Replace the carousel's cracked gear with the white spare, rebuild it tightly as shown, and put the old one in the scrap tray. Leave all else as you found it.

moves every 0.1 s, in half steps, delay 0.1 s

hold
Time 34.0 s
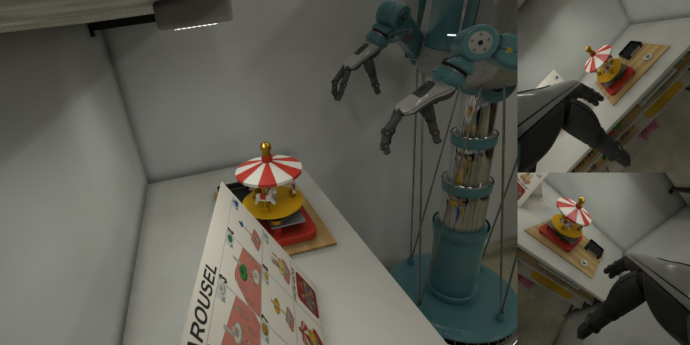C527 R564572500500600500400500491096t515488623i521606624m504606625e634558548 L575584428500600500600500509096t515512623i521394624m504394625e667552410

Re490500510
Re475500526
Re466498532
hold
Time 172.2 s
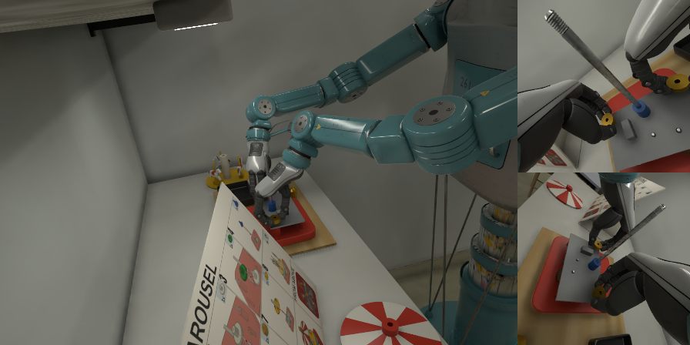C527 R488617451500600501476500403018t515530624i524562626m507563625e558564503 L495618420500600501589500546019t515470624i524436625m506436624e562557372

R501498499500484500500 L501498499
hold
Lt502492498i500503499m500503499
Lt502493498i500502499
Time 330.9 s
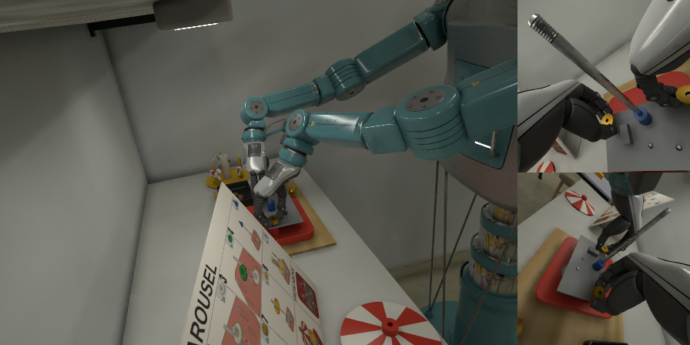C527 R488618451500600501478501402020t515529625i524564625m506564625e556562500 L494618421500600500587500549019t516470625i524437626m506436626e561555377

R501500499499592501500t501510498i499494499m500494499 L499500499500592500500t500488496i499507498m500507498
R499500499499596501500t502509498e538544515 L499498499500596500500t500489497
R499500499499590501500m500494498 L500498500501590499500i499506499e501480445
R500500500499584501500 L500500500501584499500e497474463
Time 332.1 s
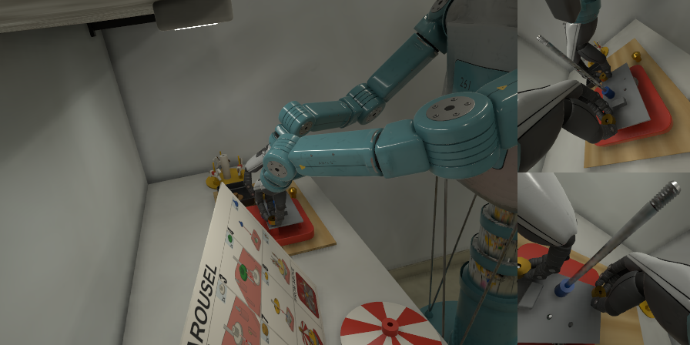C527 R488618451500600499402500521018t515530624i524563625m506563625e567579495 L494618421500600500550500413017t516470624i524438625m506437625e561553359

Ri499496499m500496499 L499498501t499492498i499503499m500503499
Rt501504499i500498499m500498499 Lt499496499i500501499m500501499
R499500501500498500500t500499500i500501500m500501500 Lt500500499i501500500m500500499
R499500501500480500500 L500500500499480499500t500501500i500499500m500499500
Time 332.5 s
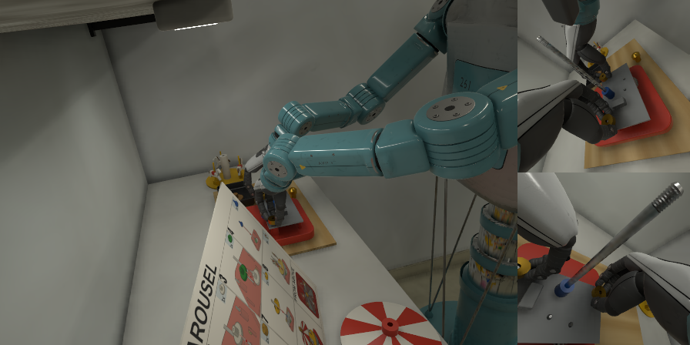C527 R488618451501600500402501521018t515530624i524563625m506564625e567579494 L494618421500600500550500413018t516471624i524438625m506437625e561553359

R500500500500454500500t500498500i500502500m500502500 L500500500499454499500t500501500i500498500m500498500
R500500500500438500500t500498500i500503500m500502500 L500500500500438500500t500502500i499497500m500498500e504496476
R500500500500430500500t500497500i500504500m500504500 L501500501500432500500t500503500i500496500m500496500
R500500500500424500500t500496500i500504500m500504500 L500502500500424500500t500504500i500494500m500496500
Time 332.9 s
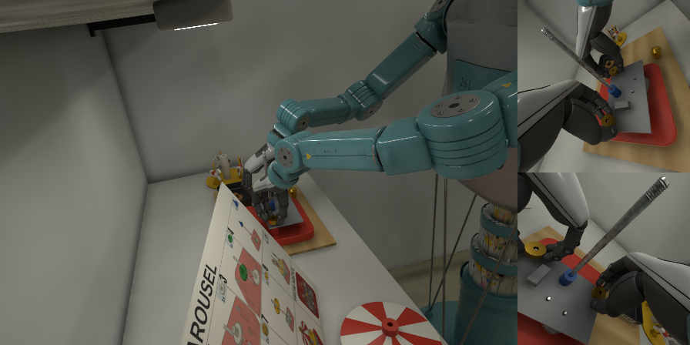C527 R488618451500600501401501487024t515527624i524566625m506566625e567578500 L494618421501600499576499435023t516473624i524435625m506434625e561551356

R500500500499420499500 L500500500501420501500
R499500501497416500500 L499500501501416501500
R500500500497410500500e470460513 L499500501500410500500
R499500501499408499500 L500500500500406500500
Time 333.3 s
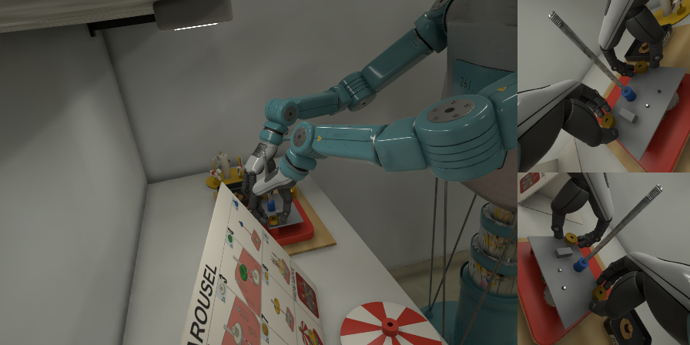C527 R488618451500600501420501440031t515524624i524569625m506570625e565573508 L494618421500600500598500480031t515476624i524430625m506431625e561553358

R497500503499412499500 L500500500499410501500
R499500499499416499500 L500502500499414501500
R501498499500430500500 L501500501499430499500
R501498499499460501500 L503502500499460499500
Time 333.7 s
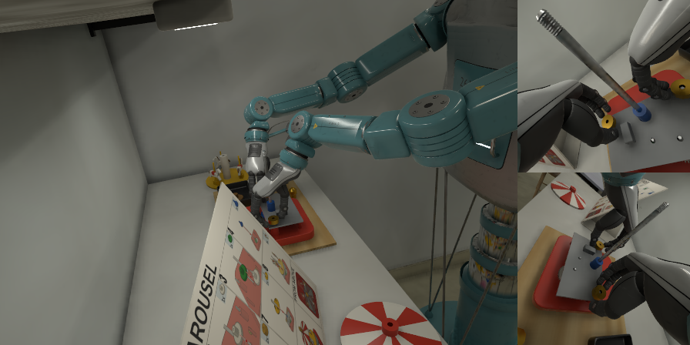C527 R488618451500600501478501402031t515524624i524569625m506570625e557564501 L494618421499600501587500549031t515476624i524430625m506431625e562556375

hold
hold
L501500501
Rt500505500i500496500m500496500 Lt500496500i500504500m500504500
Rt500511500i500491500m500490500 Lt500490500i500510500m500510500
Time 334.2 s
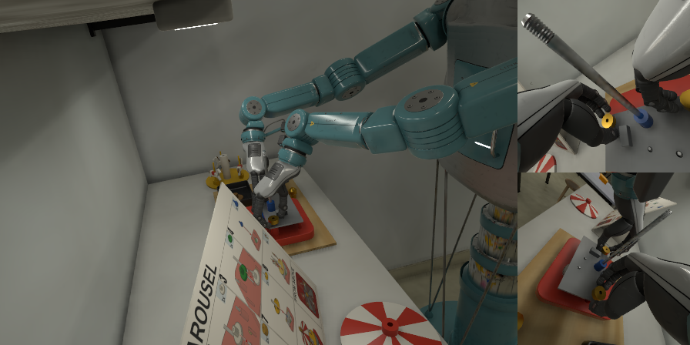C527 R488618451500600500489500401031t515524624i524569625m506570625e554560496 L494618421500600500581500559031t515476624i524430625m506431625e562556381

R500498500t500512500i500489500m500488500 L500498500500502500500t500488500i500511500m500512500
R500498500500502500500t500503500i499499500m500499500 Lt500499500i499501500m500501500
R500500500501514499500t501506498i499500499m500499498 L500500500500514500500t500496498i499499499m500501498
R500502500501546499500t501511496i499499498m499497497 L501502501500546500500t500493497i499500499m500502497e492498442
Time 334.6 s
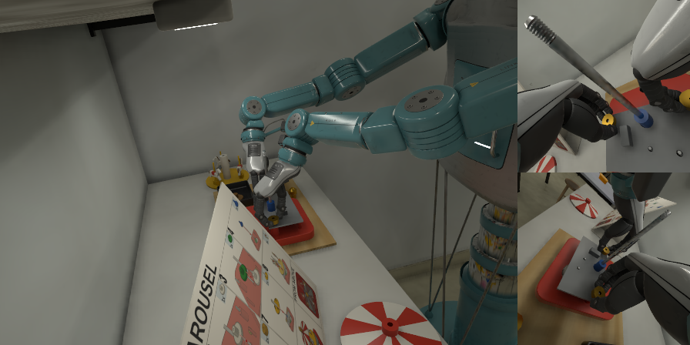C527 R488618451500600500489500401019t515529625i525562626m507563627e554560497 L494618421500600500581500558019t516471625i525438626m506437627e562555381

R500502500501572501500t501511496i499497498 L500500500500572500500t500495498i500501499m500502498
R500500500500584503500t501510497i499495499m500494498 L500500497501584499500i500502500m500503499
R500498500499590501500t501510497 L499500499501590499500t499495499m500504499
R499498499497594500500t501511497i499494499e531536514 L499498499501594499500t499493499i499503500m500505499e499484429
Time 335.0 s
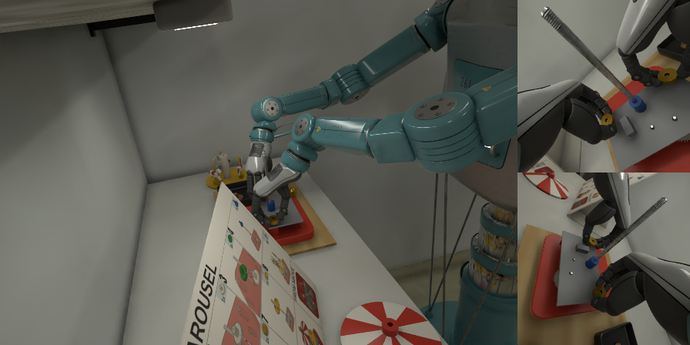C527 R488618451500600502447501415018t515531624i524564625m506564625e561568507 L494618421500600500599500517019t516470624i524436625m506436625e561555367

R499498499497590500500 L500498500500590500500t499492498i499504499
R499498499499584501500m499494498 L501500499500584500500t499490498e495474468
R499498499500580500500 L499500499501578499500t499490497m500506498
R499498501500574500500 L499500499501572499500i500504499
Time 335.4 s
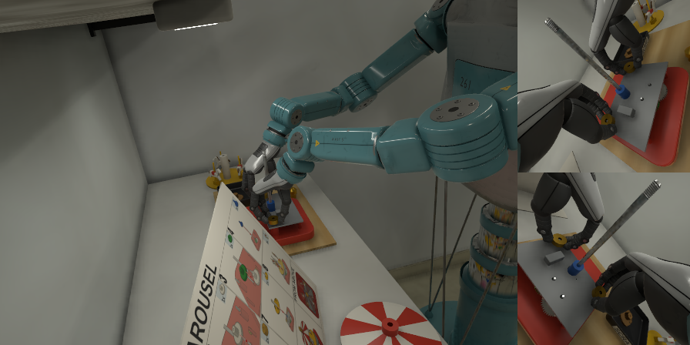C527 R488618451500600500409501458018t515531624i524563625m507564625e566575507 L494618421500600499592499460018t516469624i523437625m506436625e561552356

R499500501500570500500 L499500499501568501500
R499498501501564501500 L497500500501562501500
R500498500503540500500 L497498500500540500500
L499498501500516500500
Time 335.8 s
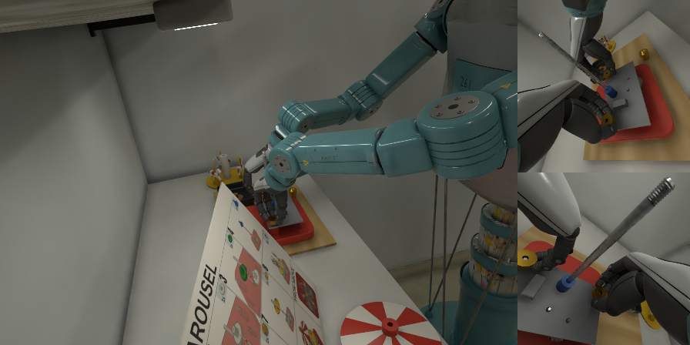C527 R488618451500600500401500515018t515530624i523563625m506564625e567578497 L494618421500600500556500417018t516470624i524438625m506437625e561552358

R499498501500502500500 L500500500500504500500
hold
Lt498491498i499502499m500504499
Rt501509498i500497499m500496498 Lt499495499i499501499m500502499
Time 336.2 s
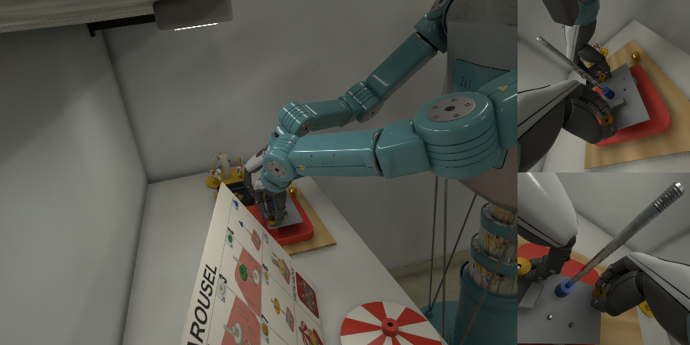C527 R488618451500600500402500521018t515530624i523563625m506564625e567578495 L494618421500600500549500413018t516470624i524437625m506437625e561553359

Rt500503500i500499500m500499500 Lt500498500i500501500m500501500
R500500500500494500500t500499500i500501500m500501500 L500500500500494500500t500501500i501500500m500500499
R500500500500470500500t500499500i500502500m500502500 L500500500500470500500i500499500m500499500
R500500500501446499500t500499500i500502500m500502500 L500500500499446499500t500502500i500498500m500498500e501492473
R500500500500434500500t500498500i500503500m500503500 L501500501500434500500t500502500i500497500m500498500e507508479
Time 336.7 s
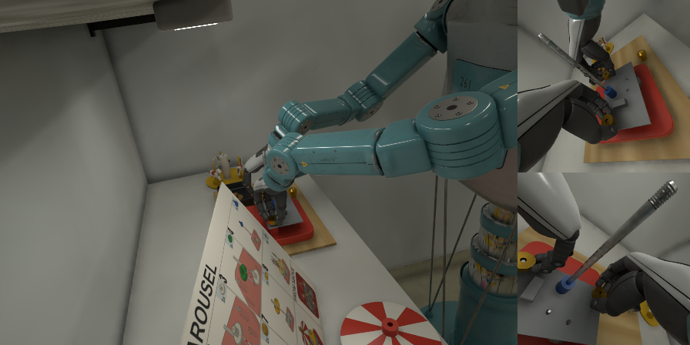C527 R488618451500600500400500507022t515528625i524564625m506565625e567578497 L494618421500600500562500421021t516471624i524436625m506435625e561552358

R500500500499424499500t500496499i500504500m500504500 L501502501500424500500t500504500i500496500m500496500e514534494
R501502501499412499500 L500500500500412500500e517546514
R501502501499406499500 L497498500501406501500
R500500500499404499500t500499500i500501500 L497498500500404503500i500498500
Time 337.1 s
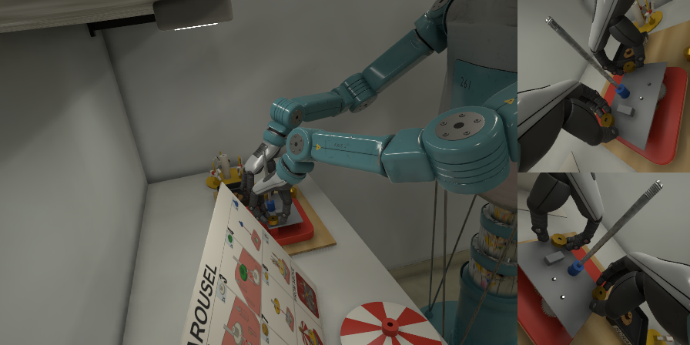C527 R488618451500600501413501451029t515524624i524568625m506569625e566574507 L494618421501600500595499468029t516475624i524432625m506431625e563557356

R500500500499404499500i500501500e466456492 L499500501499404501500t499501500
R500500500499410499500 L501502501500408500500e495494582
R499498501499416499500 L501502501499414499500e493472585
R500498497497424500500 L500500500499426499500e493468585
